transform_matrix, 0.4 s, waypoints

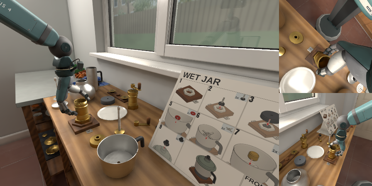R 560 72 887, 60 0 -80, -80 0 -60, 61, tips 15 9 125, 24 84 125, 6 86 125. Base. Camera 398 -480 1152, 62 70 -36, 75 -66 2
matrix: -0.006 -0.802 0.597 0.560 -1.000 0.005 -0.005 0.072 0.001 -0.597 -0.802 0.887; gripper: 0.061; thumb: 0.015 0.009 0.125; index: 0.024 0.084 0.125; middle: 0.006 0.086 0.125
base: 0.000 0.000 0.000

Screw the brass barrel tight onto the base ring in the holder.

matrix: -0.337 -0.753 0.565 0.561 -0.941 0.268 -0.206 0.073 0.004 -0.601 -0.799 0.887; gripper: 0.046; thumb: 0.015 0.019 0.124; index: 0.024 0.078 0.125; middle: 0.006 0.079 0.125
